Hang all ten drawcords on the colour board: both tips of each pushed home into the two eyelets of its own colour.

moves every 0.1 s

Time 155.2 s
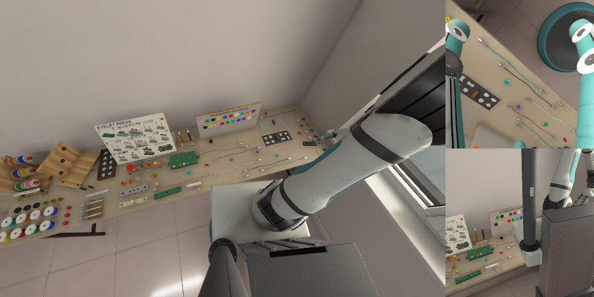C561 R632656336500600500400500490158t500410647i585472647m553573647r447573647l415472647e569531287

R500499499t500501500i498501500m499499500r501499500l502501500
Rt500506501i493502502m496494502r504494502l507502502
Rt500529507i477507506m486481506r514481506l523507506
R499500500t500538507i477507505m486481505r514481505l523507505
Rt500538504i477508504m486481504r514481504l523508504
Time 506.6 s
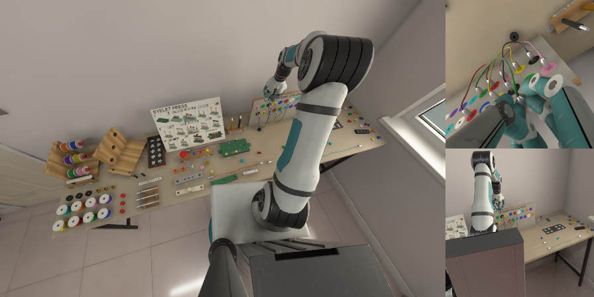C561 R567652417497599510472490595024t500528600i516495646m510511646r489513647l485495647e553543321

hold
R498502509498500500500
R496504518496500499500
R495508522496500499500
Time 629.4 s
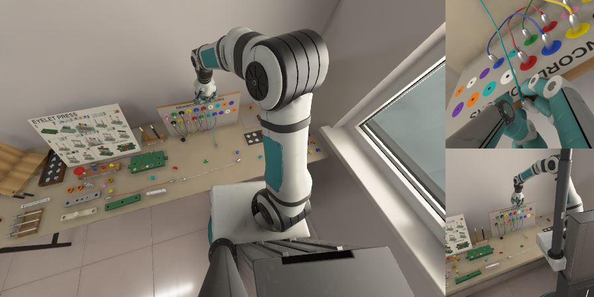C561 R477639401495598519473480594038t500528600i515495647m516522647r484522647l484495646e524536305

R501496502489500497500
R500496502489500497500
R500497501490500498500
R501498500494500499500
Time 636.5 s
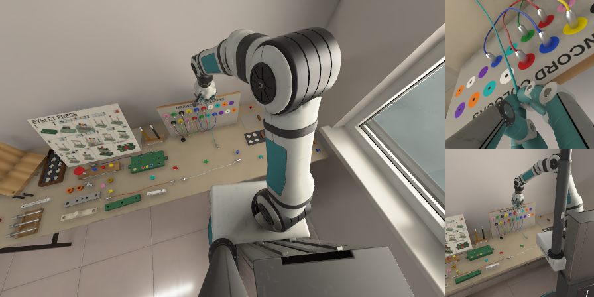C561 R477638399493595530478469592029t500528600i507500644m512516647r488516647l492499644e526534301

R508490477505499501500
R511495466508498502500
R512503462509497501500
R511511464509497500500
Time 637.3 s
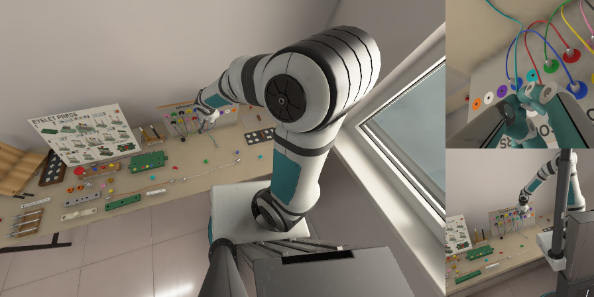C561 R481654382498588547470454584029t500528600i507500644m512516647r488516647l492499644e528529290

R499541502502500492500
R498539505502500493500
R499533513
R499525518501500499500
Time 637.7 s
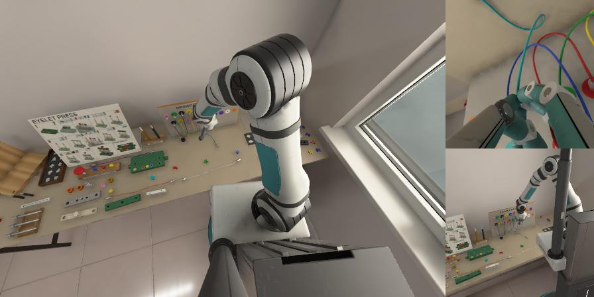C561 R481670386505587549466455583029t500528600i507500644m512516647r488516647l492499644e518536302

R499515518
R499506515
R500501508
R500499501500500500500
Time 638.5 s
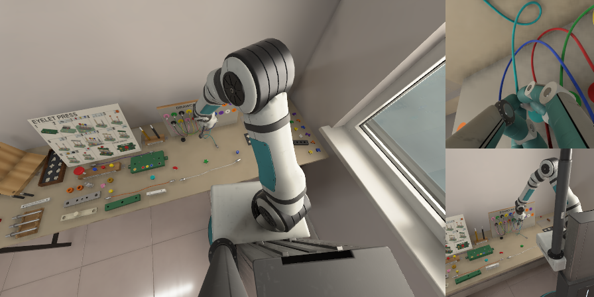C561 R480673392505587549466455583029t500528600i507500644m512516647r488516647l492499644e515540308

hold
hold
hold
hold
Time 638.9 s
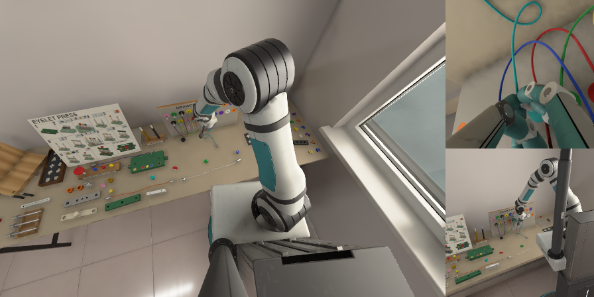C561 R480673392505587549466455583029t500528600i507500644m512516647r488516647l492499644e515540308

hold
hold
R501500502505499501500
R500500503508498502500
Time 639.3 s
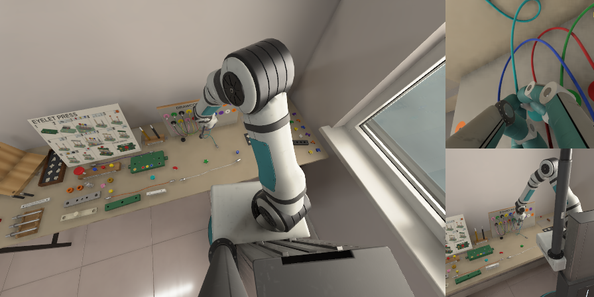C561 R480674392504585553466451580029t500528600i507500644m512516647r488516647l492499644e515540308

R499500503505499502500
R500499503502500501500
R500499503
R500499502
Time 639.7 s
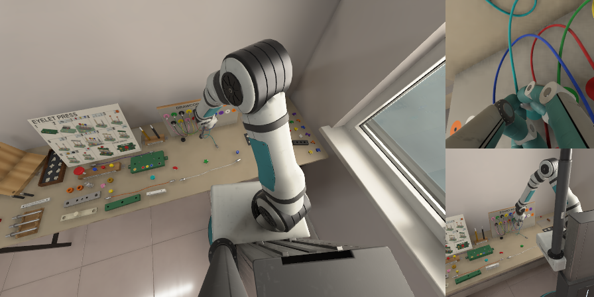C561 R479674394503583556466448579029t500528600i507500644m512516647r488516647l492499644e514541309

R500499502
R500498503
R500497504
R500497505
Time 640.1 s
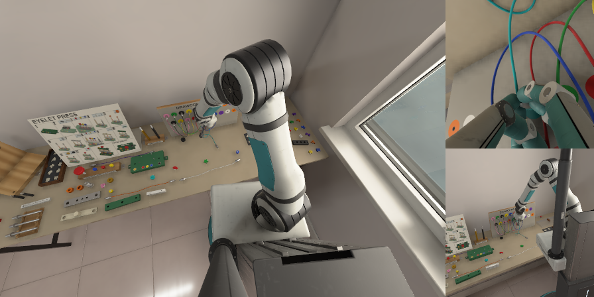C561 R479673395503583555466449579028t500528600i507499644m512515646r488515647l492499644e514541309

R500497505
R499498504499500500500
R499498504501500500500m501503501r500502500
R500498504503499501500m501505501r500504500
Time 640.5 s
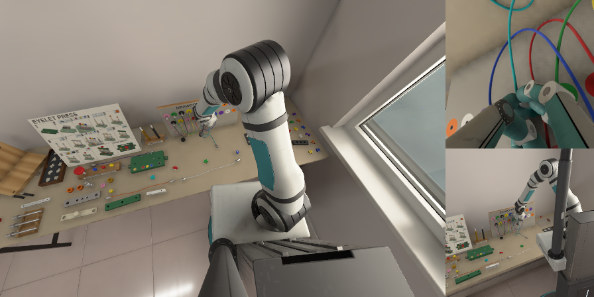C561 R478673397503583556466448578029t500528600i507498644m512515646r488515647l492498644e514542310

R500499503503499501500m501506501r500506500
Rm500506501
Rm500502500r501502500
Rm499498500r500499501
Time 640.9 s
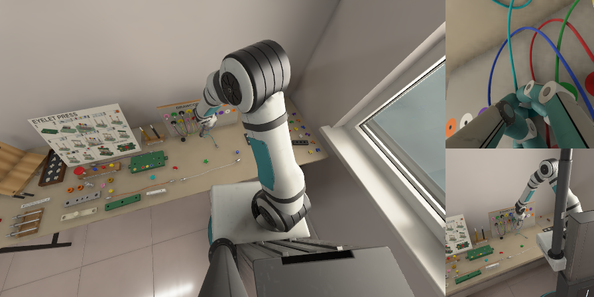C561 R478673397502582557466447577033t500528600i507498644m512519647r488519646l492498644e514542310

hold
hold
Rm499497499r500497499
Rm499496499
Rm503502499r499501500
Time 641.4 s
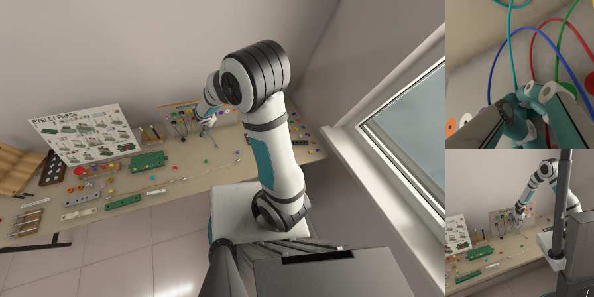C561 R478673397502582557466447577030t500528600i507498644m512516647r487517647l492498644e514542310

Rm505507500r499503501
R500498502m505510500
Rm502505501
Rm501507503
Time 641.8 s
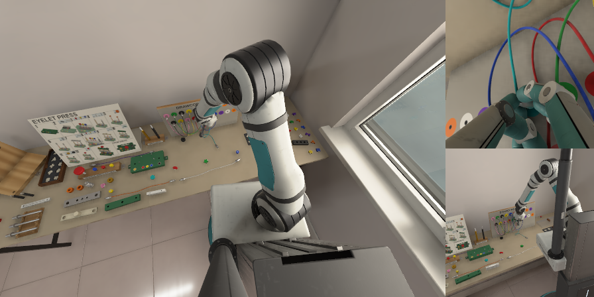C561 R478673397502582557466447577034t500528600i507498644m515519646r487519647l492498644e514542310

Rm500508504
hold
hold
hold
hold
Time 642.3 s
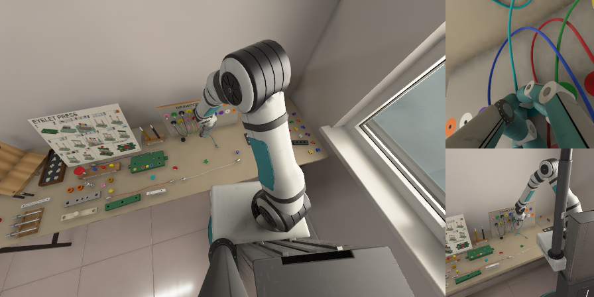C561 R478673397502582557465447577035t500528600i507499644m515520647r486519648l492498644e514542310

R499498505
R499498507
R498498509
R498498510m500503500r500502500
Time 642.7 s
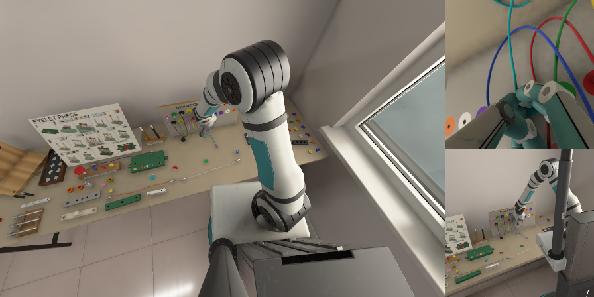C561 R478673398502582557465447577032t500528600i507498644m514517647r486517647l492497644e514542311

R498499511m500507501r501505500
R498499512m500511501r501509501
R498501512m500516503r501513502
Rm500521504r501517504
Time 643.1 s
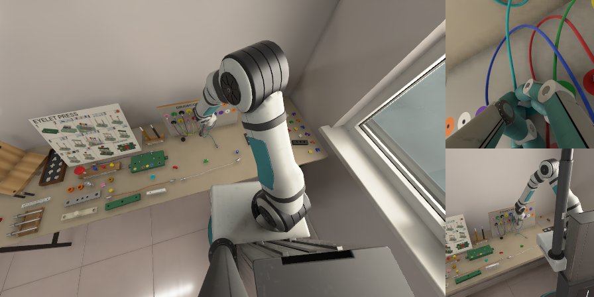C561 R478673399502582558465446577031t500528600i507496644m514516645r486516646l492496645e513542312

R498500512m501526505r501521505
R498499513
R497498513
Rm500504502r501502500
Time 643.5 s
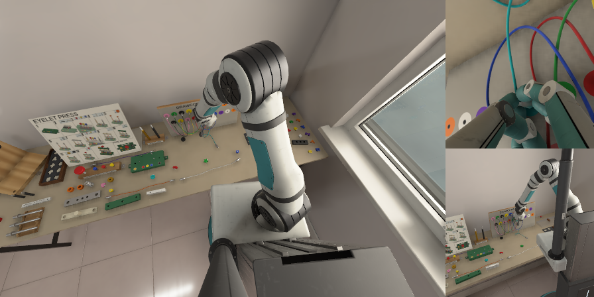C561 R478673398502581558465446577033t500528600i507498644m514518646r486518647l492497644e513542312

Rm500506503r502503500
Rm500510504r502506501
Rm501517505r503512502
Rm501523504r503518503
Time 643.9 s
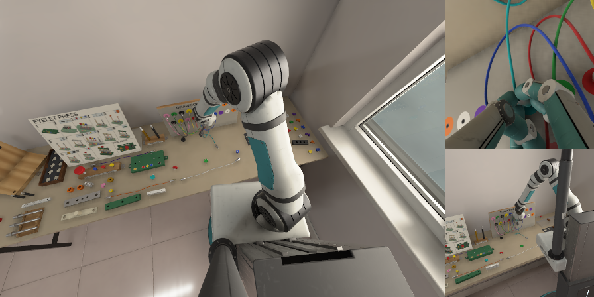C561 R477673399502582558465446577030t500528600i507495644m514515647r486515646l492495645e513542312

R499499508m498524503r504522503
R501499500501500501500
R502498497
R501497499m502501500r497499501
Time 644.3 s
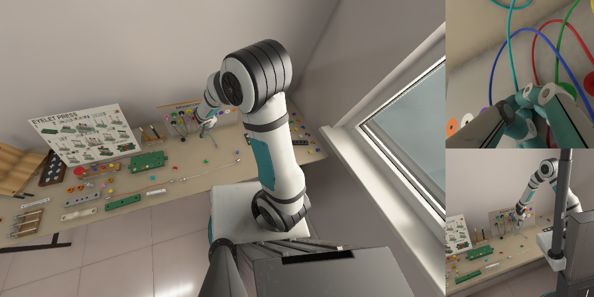C561 R478673396501581559466445576040t500528600i504500642m513525648r490526648l493501644e514541309

Rm504495499r493491500
Rm506492498r491486499l517502488
Rm504495499r496492499
Ri485504488m499500500r502500500
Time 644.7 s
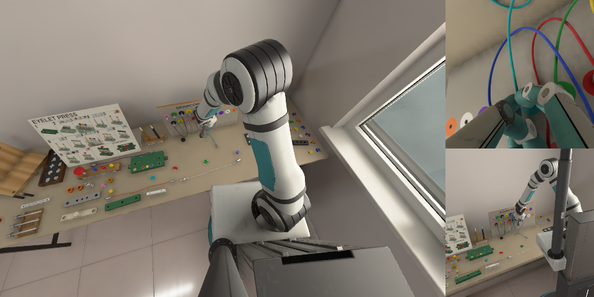C561 R478673396501581558466445577035t500528600i504499642m518518646r482514647l493500644e514541309

Ri501500500r502507500l502500498
Ri509497501m498503501r502507500l491497501
Ri509497501m499502500
Ri511497502l491497501
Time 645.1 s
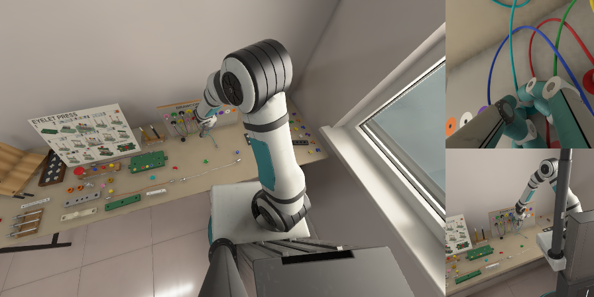C561 R478673396501581558466445577037t500528600i511497643m515520647r484521647l486497644e515541309

Ri507498503l494497502
Ri503499502r500501499l498499501
Rr500502499
Rl501500500
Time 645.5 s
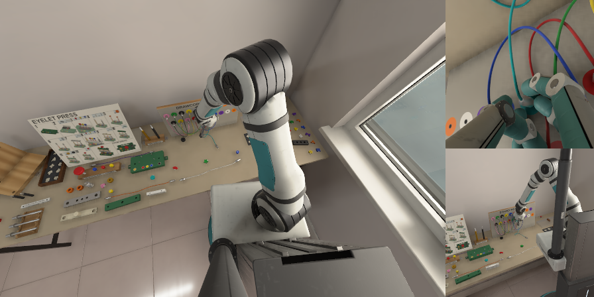C561 R478673396501581558466445576037t500528600i516495645m515521647r485521646l483496646e515541309

Rr500503500
hold
Rr499503502
hold
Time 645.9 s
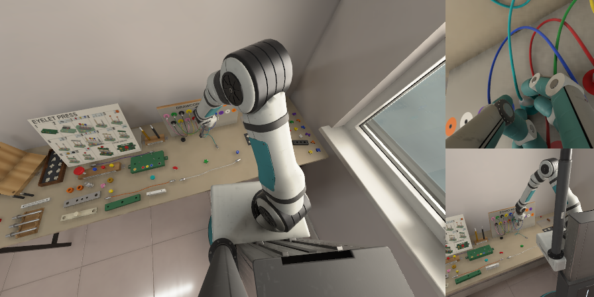C561 R478673396501581558466445577038t500528600i516495645m515521647r485522646l484496646e515541309

Rr499503503
hold
Rr499502502
Rr500501500
Rr500500499
R503497494r501500497
